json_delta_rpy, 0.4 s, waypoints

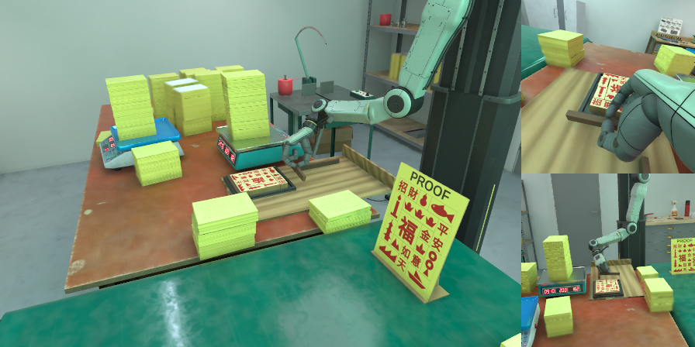R 332 -369 843, 28 40 -87, 93 -34 14, 0, tips 22 42 129, 24 67 131, 8 53 80, -13 50 71. Base. Camera 1111 614 1439, -48 -76 -44, -83 55 -4

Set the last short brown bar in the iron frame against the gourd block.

{"arm": {"position": {"x": 33.1, "y": -29.1, "z": -4.1}, "rotation": {"roll": -1.5, "pitch": -5.1, "yaw": -0.5}, "thumb": {"thumb_x": 1.3, "thumb_y": 6.0, "thumb_z": -3.0}, "index": {"index_x": 1.0, "index_y": -5.0, "index_z": -2.0}, "middle": {"middle_x": 0.0, "middle_y": 1.0, "middle_z": -3.0}, "ring": {"ring_x": -0.2, "ring_y": 1.0, "ring_z": -2.5}}}
